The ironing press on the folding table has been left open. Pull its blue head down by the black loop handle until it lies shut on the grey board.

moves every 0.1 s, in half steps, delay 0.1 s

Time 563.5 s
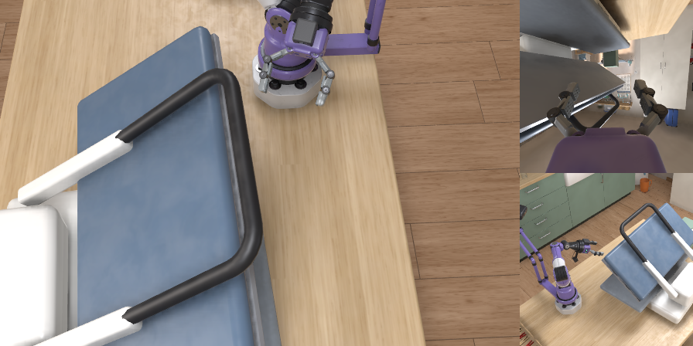C560 R508709404474550417595500469082

hold
R500496497498502496500
R498492496497506490500
R499486494498512483500
R499482492496514479500
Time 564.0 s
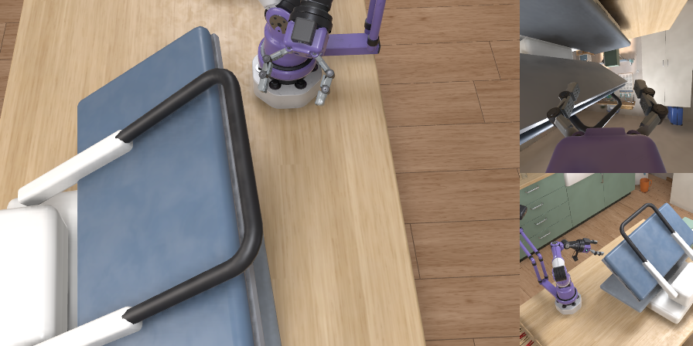C560 R508707404473551418593492465082

R499480489494516475500
R498476486492518471500
R498474486492520471500
R496476486492520471500
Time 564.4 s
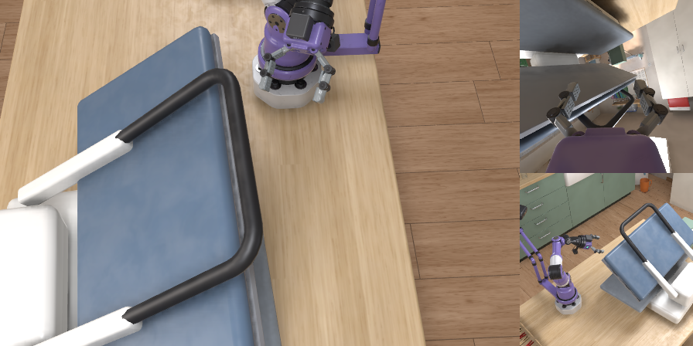C560 R508703401473552419585474455082

R496476486492518471500
R496474486492518471500
R496474486492518471500
R497474485492520471500
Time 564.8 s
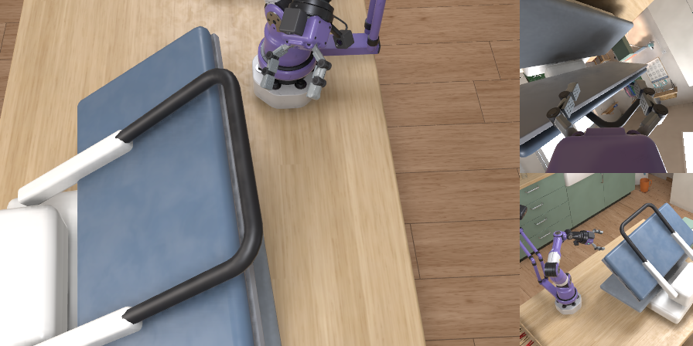C560 R507697398473554420570454445082

R497474485492520471500
R494476485491518473500
R494476485491518473500
R494474485492518471500
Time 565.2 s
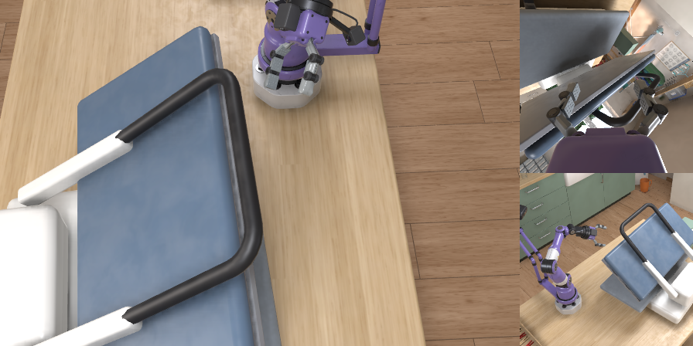C560 R506692395473556421549438439082

R494474485491518470500
R494474485491518470500
R495474483492518471500
R494474482492518471500
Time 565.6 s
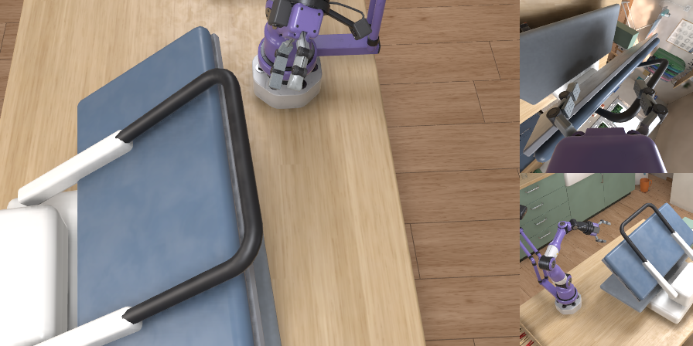C560 R505686391475557422524425438082

R492474484492520471500
R491474485492520471500
R492474484491518473500
R492474484491518473500
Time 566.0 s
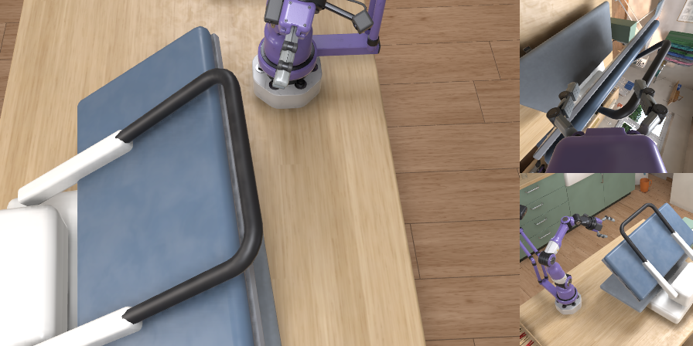C560 R503679387476558422494419441082

R492474484492518471500
R491476485491518470500
R490476484492518471500
R490474484492520471500
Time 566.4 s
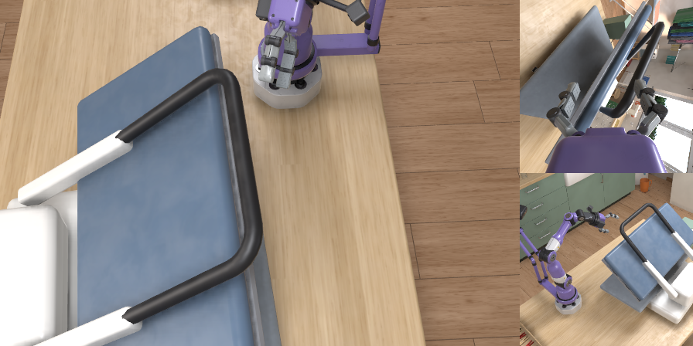C560 R501675384478559422471420448082

R491476483492520471500
R490478484492518471500
R490476484492518471500
R488476486492520471500
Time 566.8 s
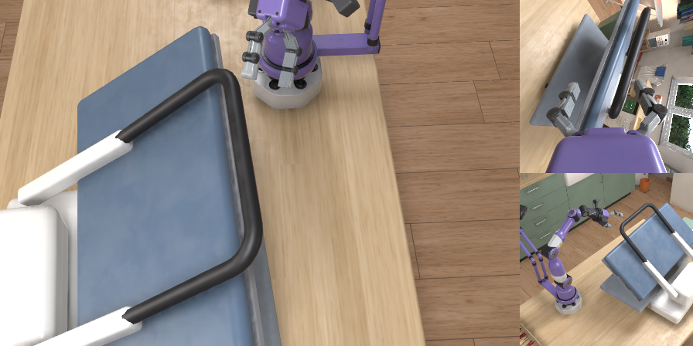C560 R499669381480560422446427458082

R488478486492520471500
R488478486492520471500
R487480484493520474500
R487480484493520474500
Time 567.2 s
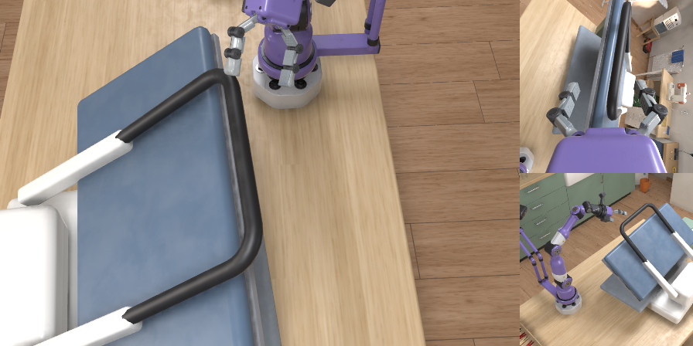C560 R496664377482560422426440471082

R487482487493518474500
R489486489495516478500
R492490491497512485500
R494492495497508490500
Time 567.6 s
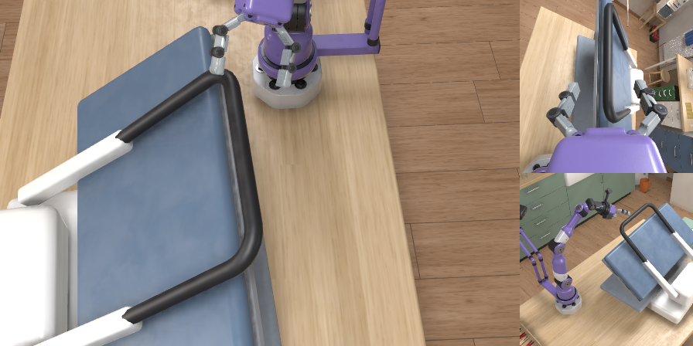C560 R493661374482560422413453484082

R497496498497504495500
hold
R500500500500500500500
hold
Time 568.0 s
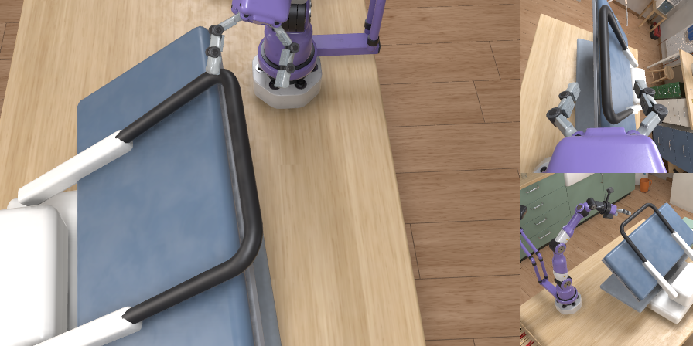C560 R493660374482560422411456487082

hold
R495512493503502500500
R487530484507504501500
R482542478510504503500
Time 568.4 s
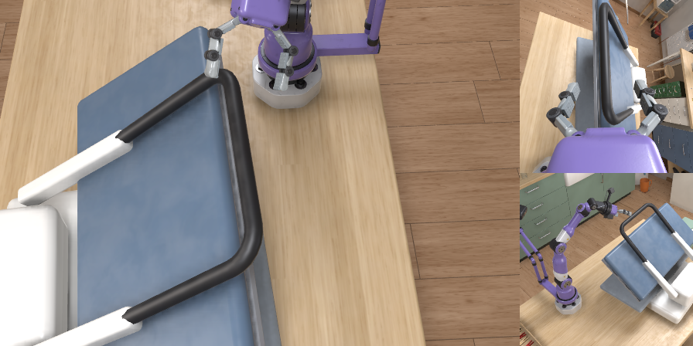C560 R492662373481561423411457487082

R480544477510504503460
R483538479509504502460
R490526484507504501460
R495514491
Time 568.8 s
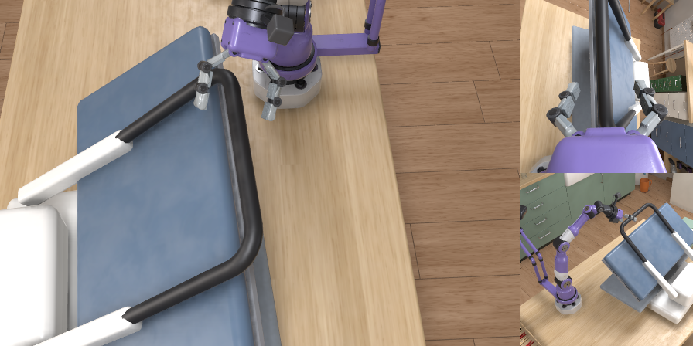C560 R488671368478566428411456487079

R498506496502500501460
R500500500500500500460
R502498501500500500466
hold
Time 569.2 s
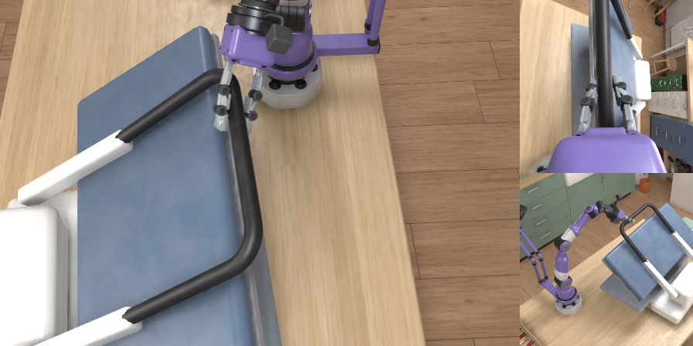C560 R488672368478567429411456486021

hold
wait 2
R507514501
R520530503
R535552504
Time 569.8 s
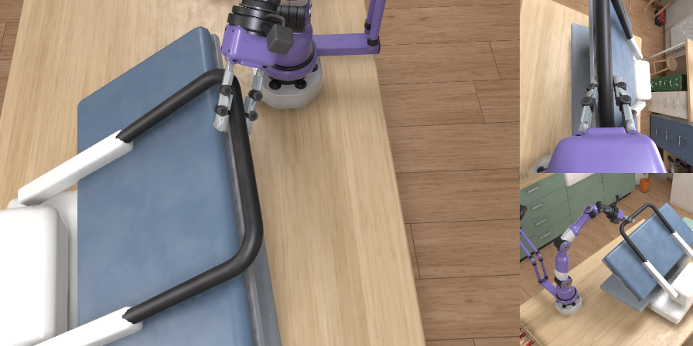C560 R489673368477567429411456486021

R543570506
R548586507
R548596507504500498500
R545600507
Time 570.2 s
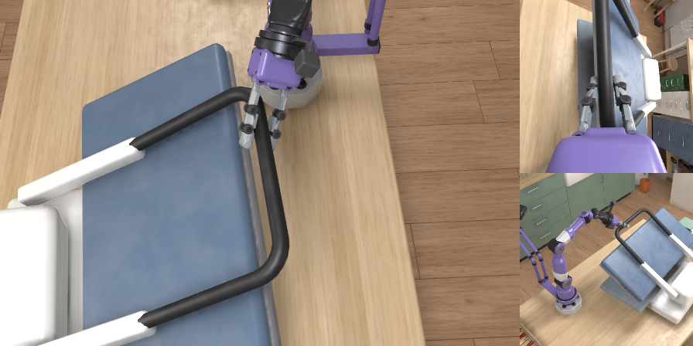C560 R497687369476566428412455488021

R541602507504500498500
R535604504
R529604505504500498500
R523594503
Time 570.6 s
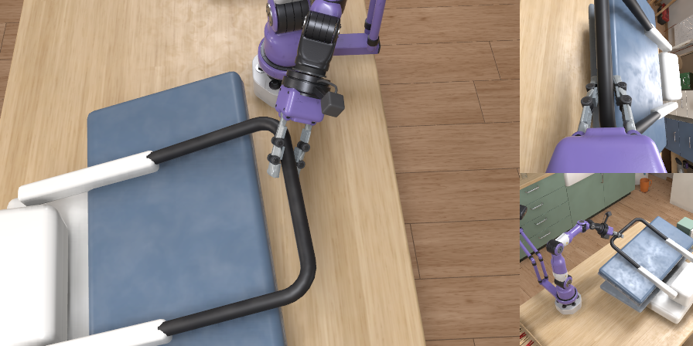C560 R506708370475566429412454488021

R516582502
R512566501
R507552501503500500500
R504538501
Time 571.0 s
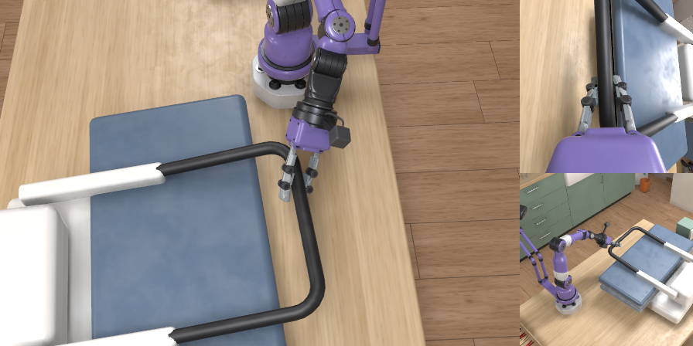C560 R510728371475566429412454488020

R504526501
R502514501
R502504501
hold
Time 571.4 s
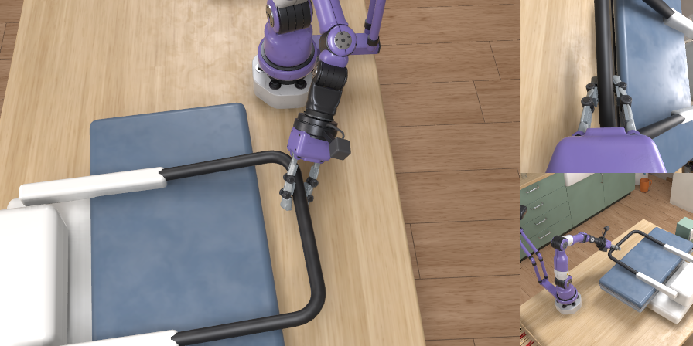C560 R510733371475566430412454488020

hold
R502506501
R502510501
R502512501
hold
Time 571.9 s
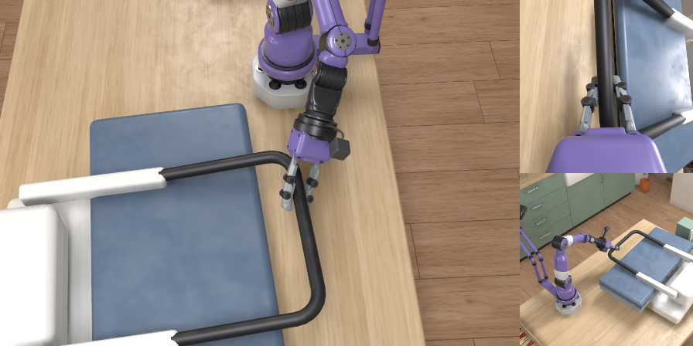C560 R510733371475566429412454488020

R502510501
hold
R503510502503498500540
R503508502503498500540
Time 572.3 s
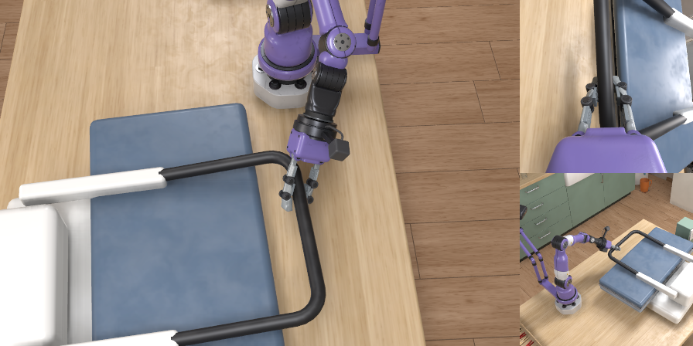C560 R510733371475566429412454488020

R503508502503498500540
R503508502503498500540
R503508502503498500540
R500500500502500501540
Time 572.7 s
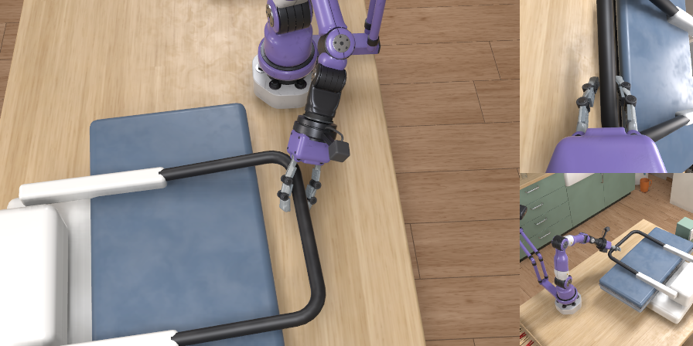C560 R510734371476567430412455487040

R499498502502500501530
hold
hold
hold
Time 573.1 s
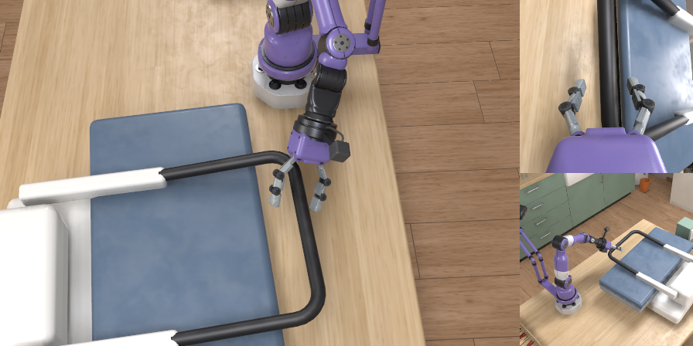C560 R510734371476567430412454487072

hold
hold
R502496501
R508480509
R515458520
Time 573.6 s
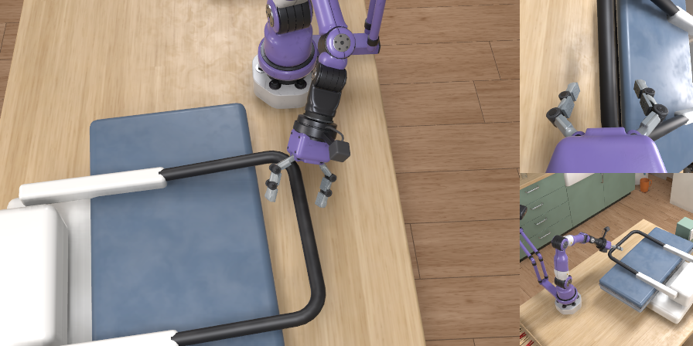C560 R510734371476567430412454487082

R522432530
R524414537
R520412536
R515418532
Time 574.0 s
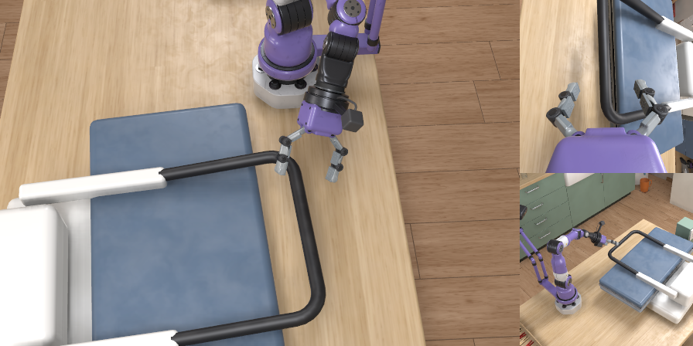C560 R515720377476567430412454487082

R510436526
R506456518
R501478508
hold
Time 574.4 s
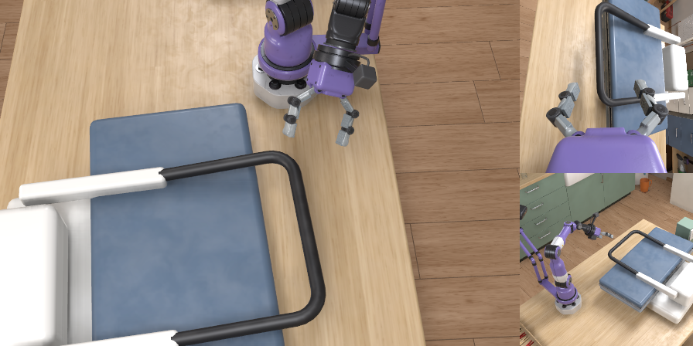C560 R517705384476567430412454487082

R500500500
hold
hold
hold
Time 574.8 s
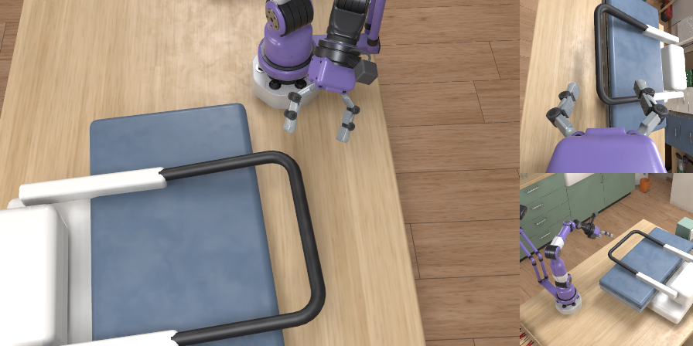C560 R517705384476567430412454487082

hold
hold
hold
hold
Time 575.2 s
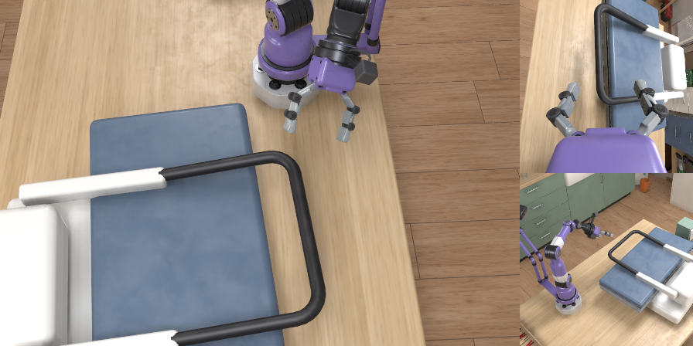C560 R517705384476567430412454487082

done
